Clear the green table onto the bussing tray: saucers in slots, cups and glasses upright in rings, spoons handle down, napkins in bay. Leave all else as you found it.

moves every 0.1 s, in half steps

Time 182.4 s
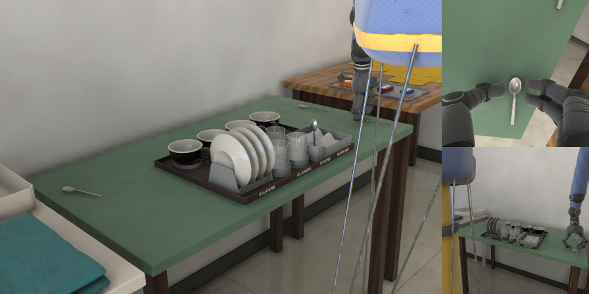C521 R623648686507599512551486585033t500471658i515527660m485527660e638454666

R501508497
R501508497
R501508497
R501508496
R501506497
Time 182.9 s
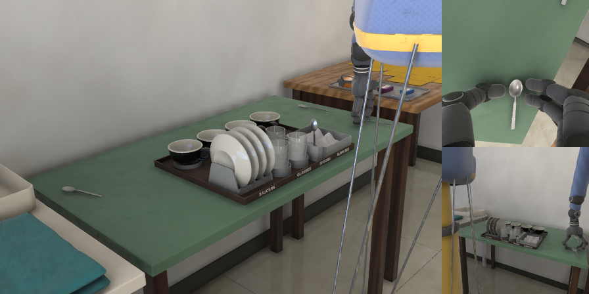C521 R623651685507599512551486585034t500471659i515527660m485527660e638457666

R499506498
R499508498
R502496499
hold
hold
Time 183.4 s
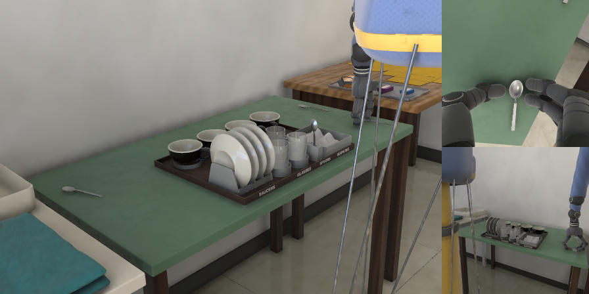C521 R623652686507599512551486585033t500471658i515527660m485527660e638458666

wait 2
Rt500499501
R499496498t500505501i500496500m500495500
Ri500495500
Rt500505500i500495500m500495500
Rt500503500i500495500m500495500
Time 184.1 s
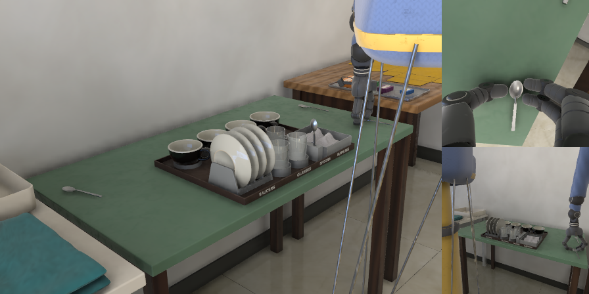C521 R623652686507599512551486585025t500476659i515523660m485523660e638457666

Rt500502500i500495500m500495500
Rt500503500i500495500m500495500
Rt500503500i500495500m500495500
Rt500504500i500495500m500495500
Rt500500499i500495500m500499500
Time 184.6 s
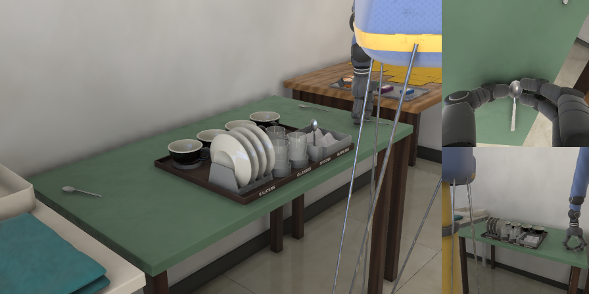C521 R623652686507599512551486585015t500479659i515516660m485517661e638457666

R501498497t500500499i500499500m500498499
Rt500502498i500499499m500497498
Rt500503498i500499498m500496498
R501500497t500504499i500498499m500495498
Rt500504499i500497499
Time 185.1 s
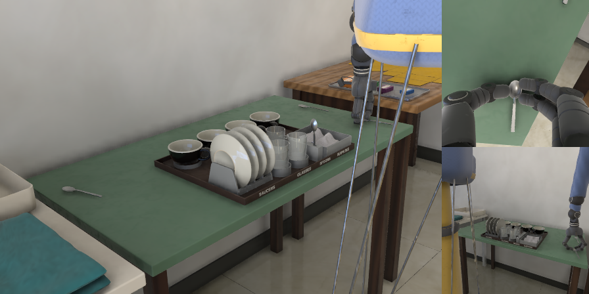C521 R623652686507599512551486585013t500480658i515515660m485517661e638457666

Rm500495498
R501498497
hold
hold
R501490497
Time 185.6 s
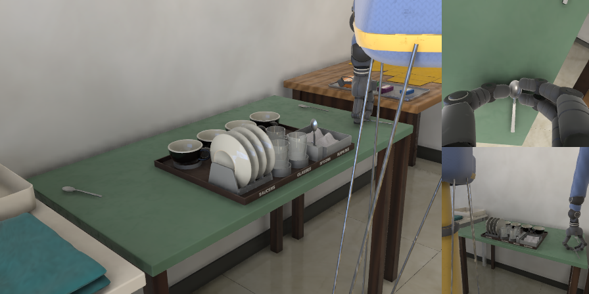C521 R623651686507599512551486585013t500480658i515515660m485517661e638457666

R501482497
R499478498500502500500
R499478496499508503500
R499476496495526510500
R498474494490548516500
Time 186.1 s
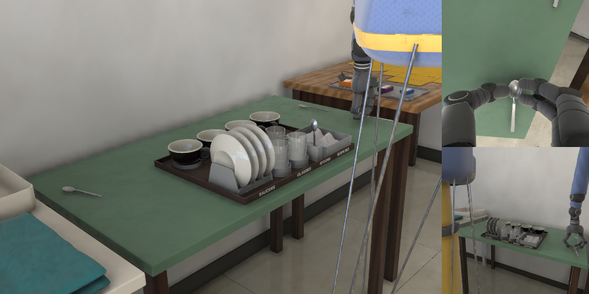C521 R622647685505599510559489580013t500480659i515514660m485516661e638452666

R492470488485566519500
R483464480480580523500
R477460472477586520500
R472462465472586517500
R467462460469586514500
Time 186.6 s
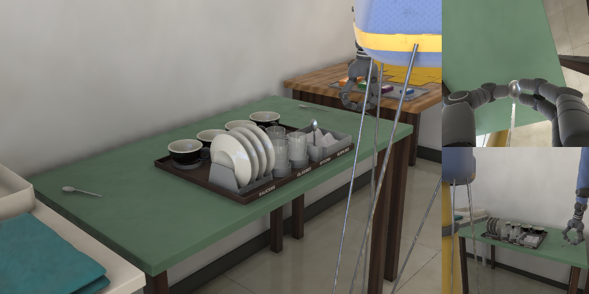C521 R617638679488599493597513519013t500480659i515514660m485516661e639443665

R464462457466584513500
R462464451461584510500
R457464448458584505500
R454464445454582502500
R451466444452578500500
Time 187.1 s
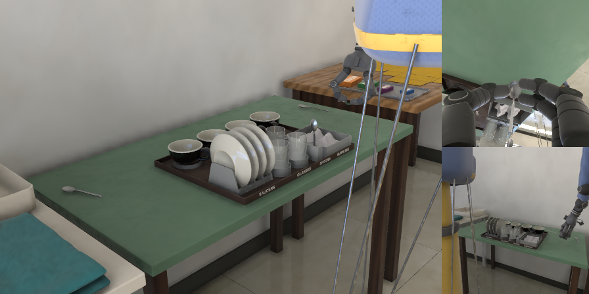C521 R605628666470592475579510440013t500480659i515514660m485516661e642439663

R451468442449576497500
R450470440445574492500e516518497
R448470439442572489500
R448470439440570487500
R448472441439566485500
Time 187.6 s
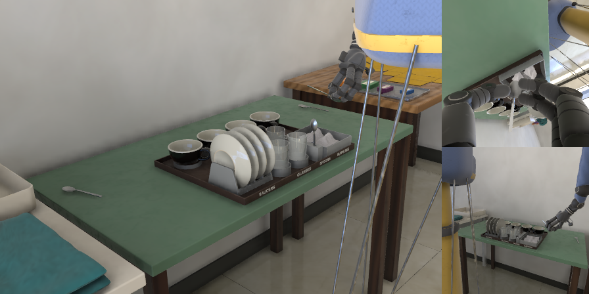C521 R590620650453578458521463409013t500480659i515514660m485516661e645441662

R448476441438562483500
R449476443437558480500
R451478444435554478500
R453480443432550477500
R454482445432546475500
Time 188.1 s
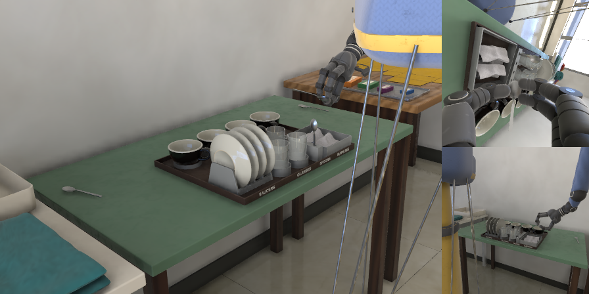C521 R576613635440558445468420450013t500480659i515514660m485516661e646449663

R455484449434542475500
R456486451431540473500
R460488452430536471500
R462490453430532469500
R464492457430528471500
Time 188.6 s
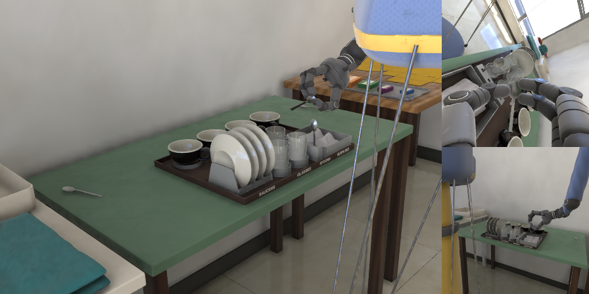C521 R564610622432537437439423521013t500480659i515514660m485516661e642462665

R467496462432524471500
R470498465432520469500
R475500468432516469500
R480504475434514470500
R483506480441512472500
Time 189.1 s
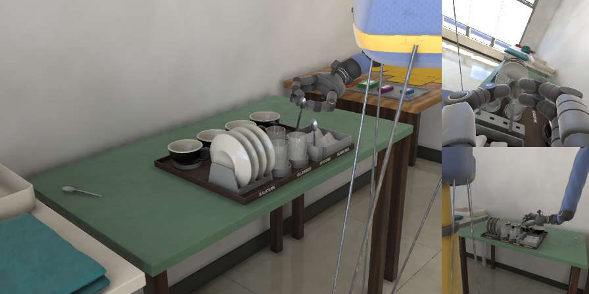C521 R556609614428515432431473567013t500480659i515514660m485516661e635480665

R491506484451508477500
R495506489464504486500
R498502492481502493500
hold
hold
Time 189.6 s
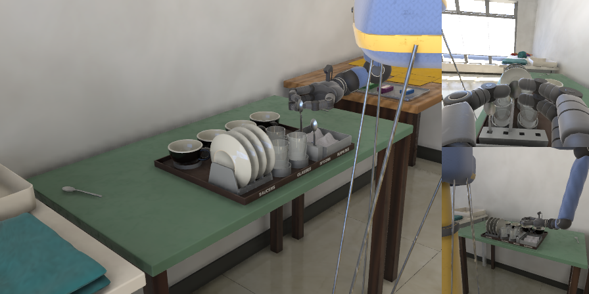C521 R555610612427505432432501573013t500480659i515514660m485516661e633491664

R508500491e491514499
R514502485
R511500488
hold
hold
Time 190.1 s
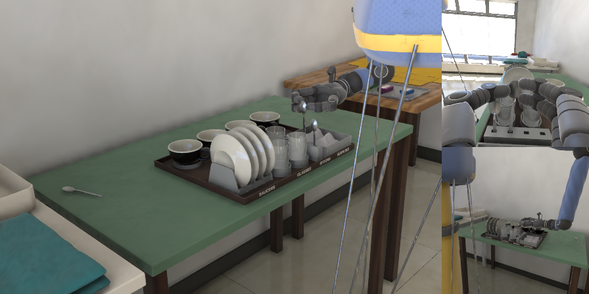C521 R557611610427505432432501573013t500480659i515514660m485516661e632492664

hold
R501498497
R501500496
R499502496
R499502496
R499504496
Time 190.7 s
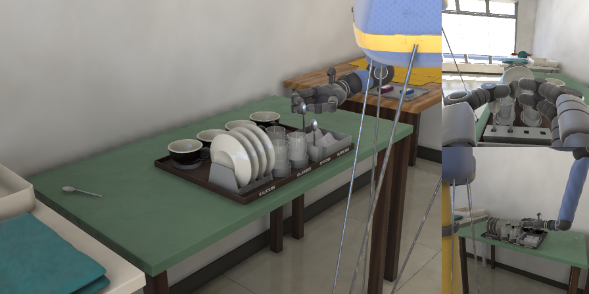C521 R557612610427505432432501573013t500480659i515514660m485516661e632493664

R499504496
R501506496
R501508496
R501508496
R501508496
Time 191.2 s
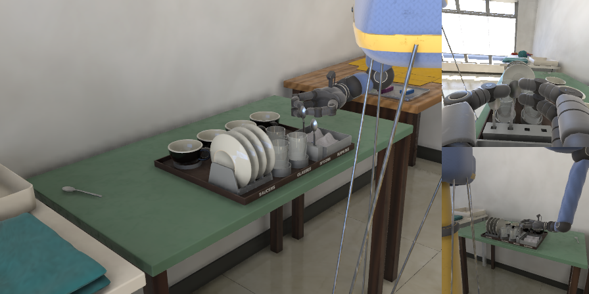C521 R556615609427505432432501573013t500480659i515514660m485516661e631496663

R501508497
R501508497
R501506497
R501506497
R501508497
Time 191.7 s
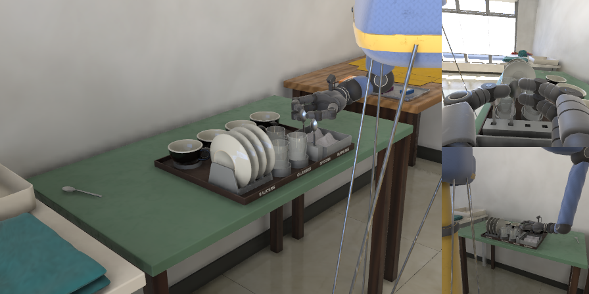C521 R557618610427505432432501573013t500480659i515514660m485516661e631498662

R499508498
R499508498
R501508497
R501508497
R501508497
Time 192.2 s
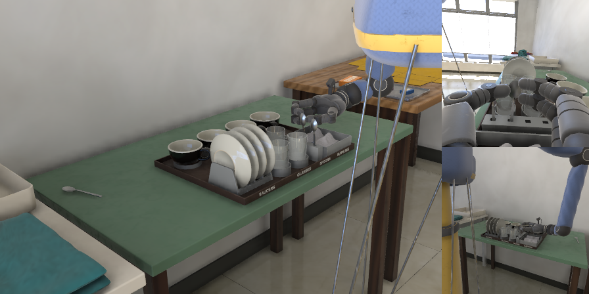C521 R556621610427505432432501573013t500480659i515514660m485516661e630502661

R501508497
R501508497
R501506496
hold
R501496497
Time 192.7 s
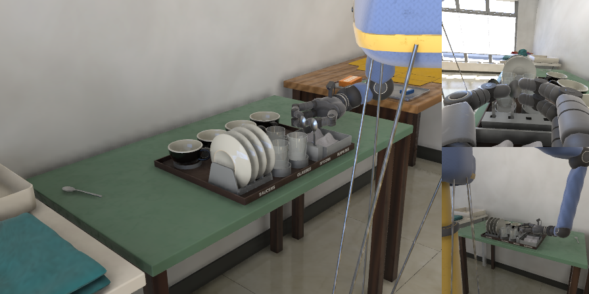C521 R557623610427505432432501573013t500480659i515514660m485516660e629504661

hold
hold
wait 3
Rt500503499i500499499m500497498
Rt500501500i500499500m500499500
Rt500499500i500501500m500501500
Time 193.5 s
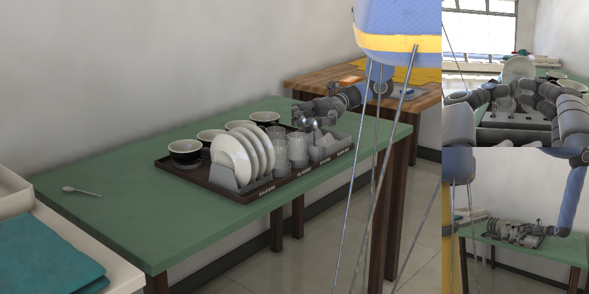C521 R557623610427505432432501573013t500479659i515514660m485516660e630504661

Rt500497500i500503500m500503500
Rt500496500i500504500m500504500
Rt500492500i500511500m500510500
Rt500495499i500509500m500508500
Rt500498499
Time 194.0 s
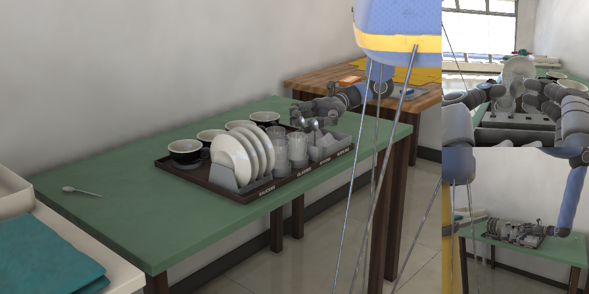C521 R557623610427505432432501573029t500472659i515524660m485525660e630504661

hold
hold
R504496501
R516494510e515508493
R527492525505500503500e521502494
R533486540517500507500
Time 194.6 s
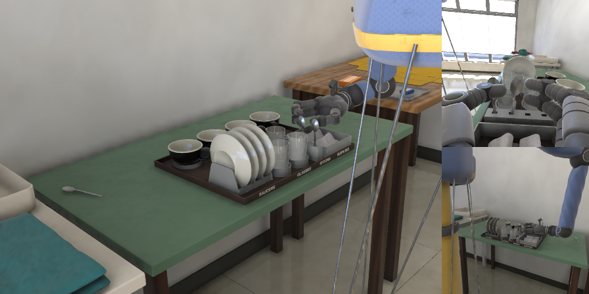C521 R560622613427506432432499573030t500473658i515525660m485526661e632503660

R531484551532496515500
R524488564551492524500
R517494570566490532500
R516498571573486532500
R512502565573482532500
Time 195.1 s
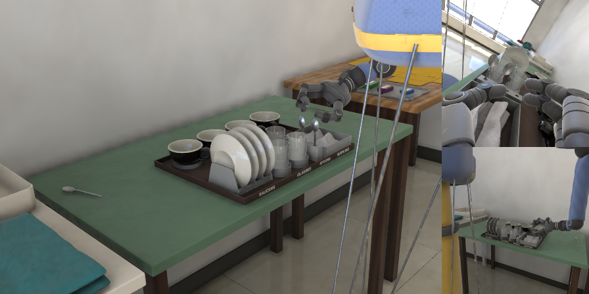C521 R566621630429522433433451555030t500473658i515525660m485526661e634487664

R511502564570478531500
R511502562570476529500
R509502562567474527500
R509502562566470525500
R508502560566466525500
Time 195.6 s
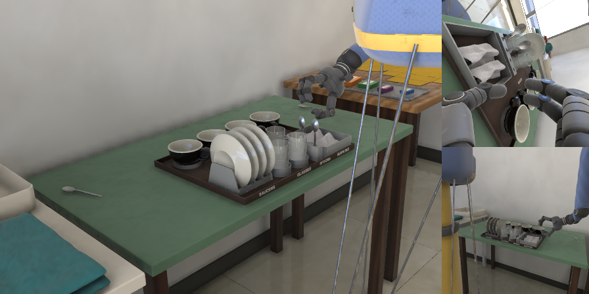C521 R568624648434544439447416496030t500473658i515525660m485526661e638472665

R508502558564462524500
R508504558561460523500
R506504559561458521500
R506506559560456519500
R505506557560452519500
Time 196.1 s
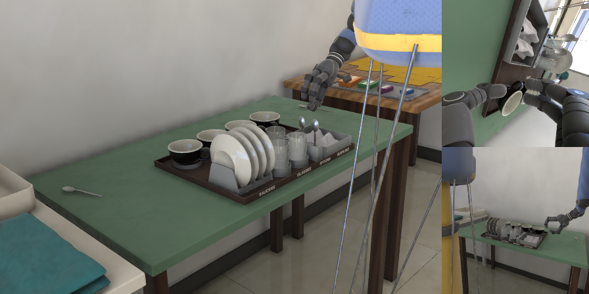C521 R570627665444564448479428434030t500473658i515525660m485526661e641463665

R506504559558448518500
R506506559557446516500
R504506560555444514500
R506506561554440513500
R506508561552438511500
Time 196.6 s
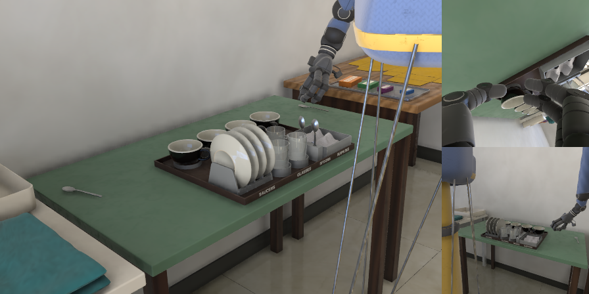C521 R572630682456581460531472409030t500473658i515525660m485526661e641459665

R504508561550434507500
R504510560548432506500
R504510561545428505500
R502510560544428501500
R502510560541426498500
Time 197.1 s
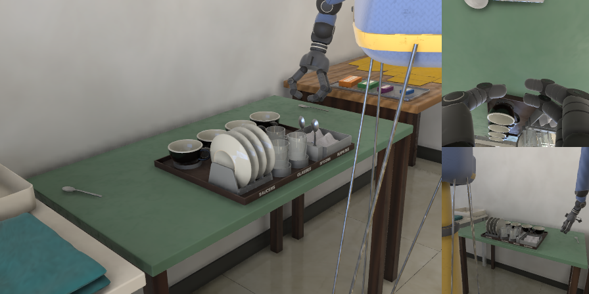C521 R574634700472593475582509444030t500473658i515525660m485526661e638462666

R504512561539424496500
R504514561536422493500
R502516562534420489500
R501516565532418488500
R502518562527418485500
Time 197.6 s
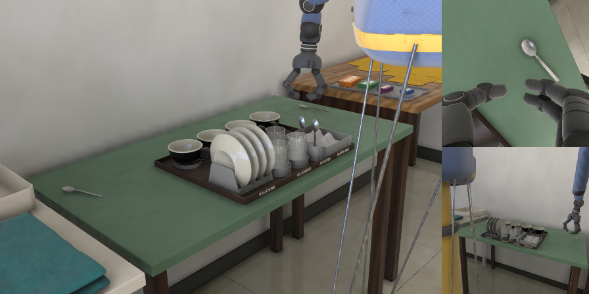C521 R575639719491599493598510519030t500473658i515525660m485526661e633470667

R502520562523418480500e449560505
R502524562523418478500
R499524559521422479500
R498522540513446481500
R501514518507472489500
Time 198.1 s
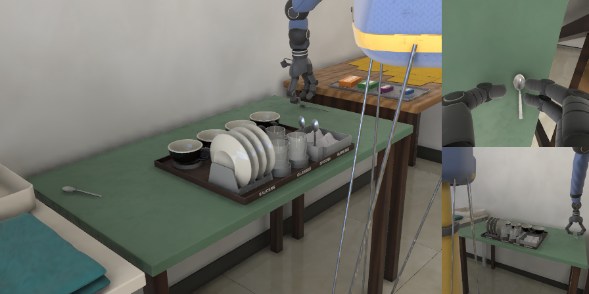C521 R577645735507599509565489575030t500473658i515525660m485526661e623481668

R499506504
hold
hold
Rt500499500i500501500m500501499
R502498499500498500500t500498500i500502500m500502499
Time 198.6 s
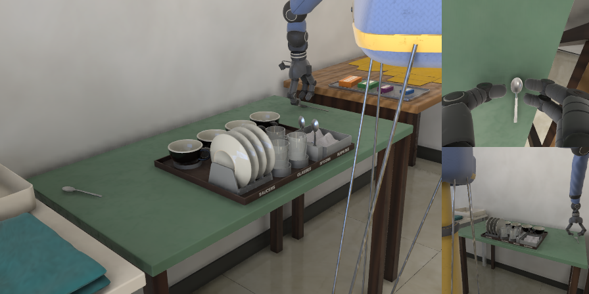C521 R577647736508599510562487578030t500473658i515525660m485526660e622483668

R504502501500494500500m500502500
R504506501500494500500
R504506499503496501500
R501506497
R503506497500500500500
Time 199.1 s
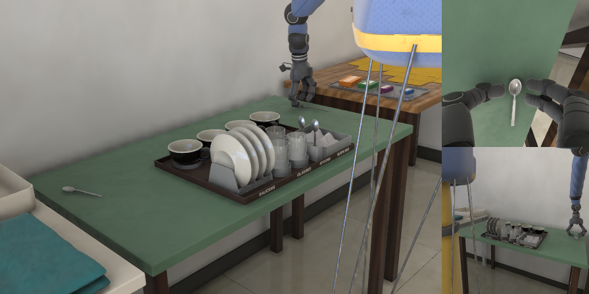C521 R577649736508599511558486580034t500471658i515527660m485528660e621484668

R501508497
R501508497
R501508497
R501508497
R501508497
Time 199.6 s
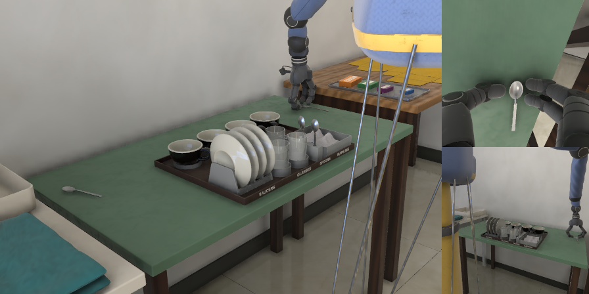C521 R577652736508599511559487580034t500471658i515527660m485528660e620486667

R501506497
R501494497
Rt500499502
hold
R501496497
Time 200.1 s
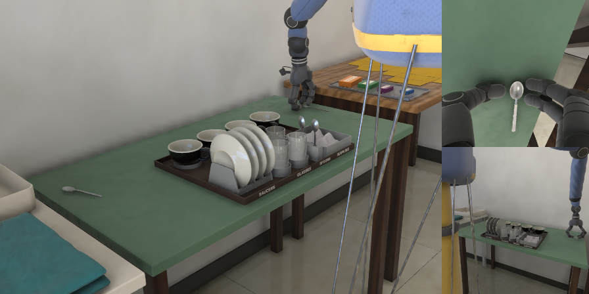C521 R577652736508599511559487580033t500471658i515527660m485528660e620486667

hold
hold
Rt500505500i500495500m500495500
hold
Ri500495500m500495500
Rt500503500i500495500m500495500
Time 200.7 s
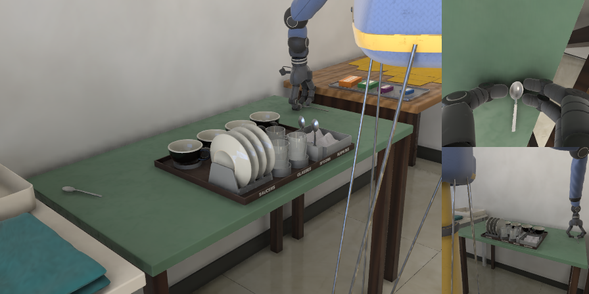C521 R577652736508599511559487580024t500476658i515522660m485523660e620486667

Ri500495500m500495500
Rt500502500i500495500m500495500
Rt500503500i500495500m500495500
Rt500504500i500495500m500495500
Rt500504500i500495500m500498500
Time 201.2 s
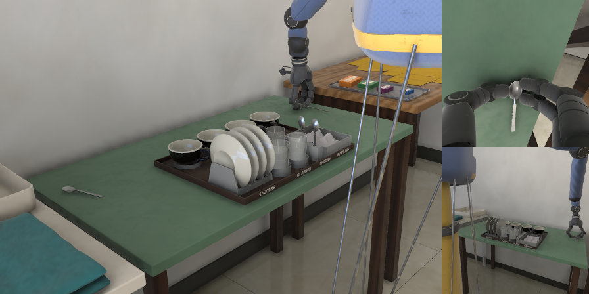C521 R577652736508599511559487580015t500479659i515515660m485517661e620486667

R501496497t500499500i500498500m500500499
Rt500501499i500499499m500497498
Rt500503497i500498498m500495497
R501498497t500504498
R501498497t500505498i500497499m500494498
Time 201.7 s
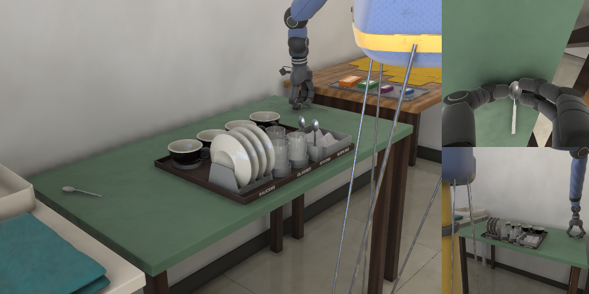C521 R577652736508599511559487580014t500480658i515514660m485517660e620486667

R501500497t500503499i500498499m500495498
hold
R501498497
hold
hold
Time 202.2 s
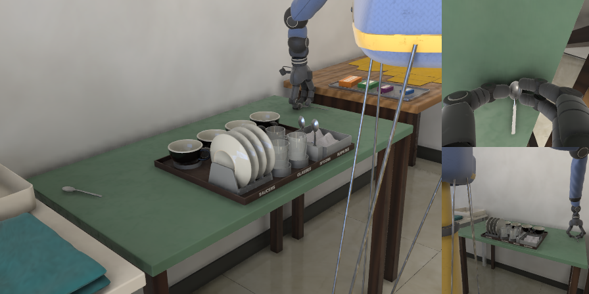C521 R577652736508599511559487580014t500480658i515514660m485517661e620487667

hold
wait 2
R501488497
R501482497
R501478497
R501478497499506503500
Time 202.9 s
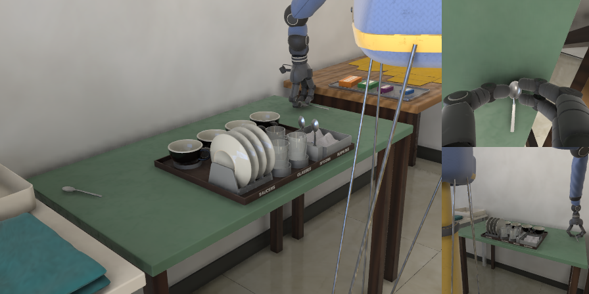C521 R577650736508599511559486580013t500480658i515514660m485517660e621484667

R503476495496524508500
R501474489492546515500
R497468478485566519500
R496462466481578520500
R493460456477582520500
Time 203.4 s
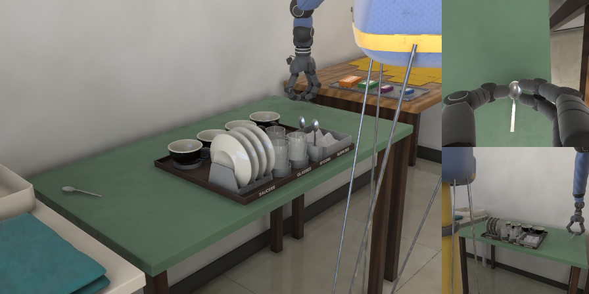C521 R576643732497600500590502545013t500480658i515514660m485517660e627478667

R492460448474582518500
R490464440473580513500
R488464435469578509500
R487464431465576509500
R488466426463576507500
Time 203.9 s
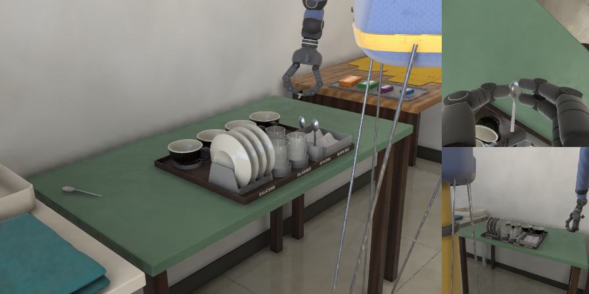C521 R573633716479596482594515469013t500480658i515514660m485517660e635466667

R485468423461574504500
R486468421460570500500
R483468419458568498500
R485470417453566496500
R484470413450566494500e516496497
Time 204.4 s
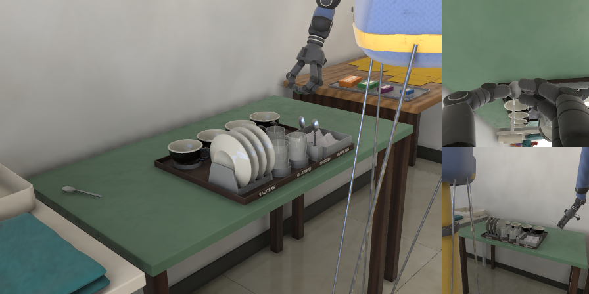C521 R568625694463587466553490416013t500480658i515514660m485517660e640457665

R484470413449566491500e517500495
R479470406444568488500
R482472407443562486500
R482474409441558487500
R480476410441556485500
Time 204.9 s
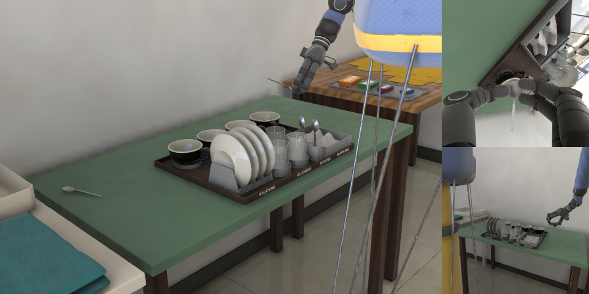C521 R562618670449572453497443418013t500480658i515514660m485517660e645454664

R481478412438552482500
R482480414435550478500
R482482414435546478500
R482482415434542476500
R482484420432540475500
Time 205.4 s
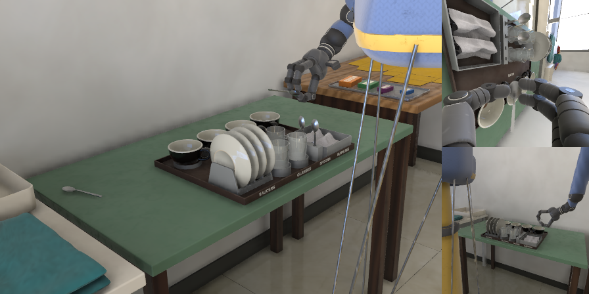C521 R556612647438552442454415474013t500480658i515514660m485517660e644458664

R482486422431536473500
R483490426430532471500
R485492431432530471500
R485494438432526471500
R485496446432520471500
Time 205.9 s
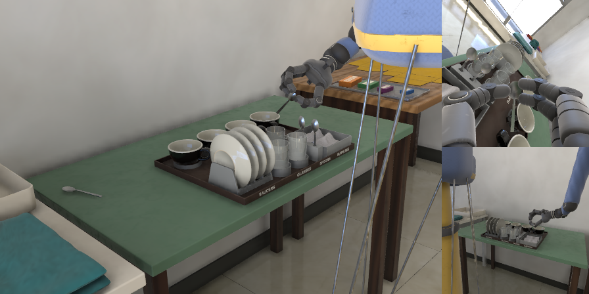C521 R551609628430530435434437541013t500480658i515514660m485517660e638469666

R489500451432518471500
R490504459433516473500
R491506465435512472500
R492506475447508477500e464584492
R496506487461504483500
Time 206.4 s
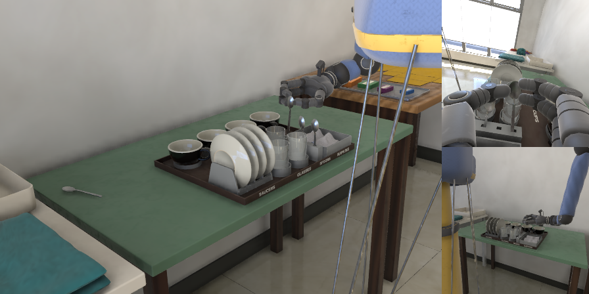C521 R549610619427509432431491572013t500480658i515514660m485517660e630487665

R496502493476502491500
R500500494
hold
hold
R506496494
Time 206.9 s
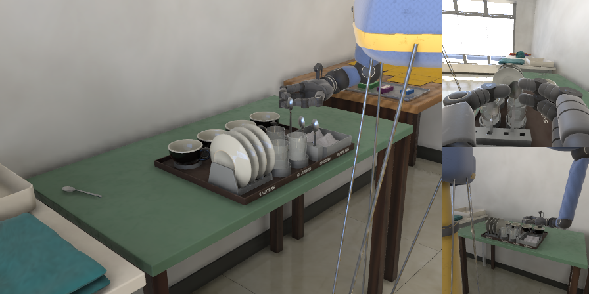C521 R548610618427505432432501573013t500480658i515514660m485517660e628492664

R514496490
R512500486t500504499m500495498
R508504485
hold
hold
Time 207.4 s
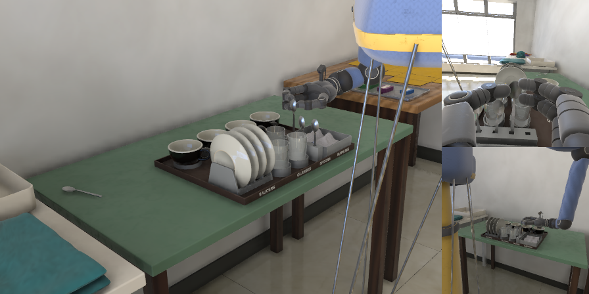C521 R551611616427505432432501573013t500480659i515514660m485516661e628493664

hold
R501498496
R503500497
R501496497
R501496497
hold
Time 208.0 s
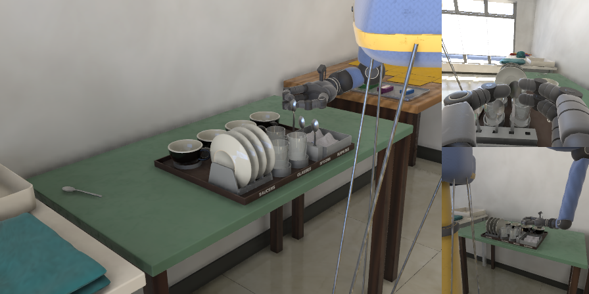C521 R551611616427505432432501573013t500480659i515514660m485516660e628493664

hold
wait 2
R501492497
R502486499
R498488501
R493494504
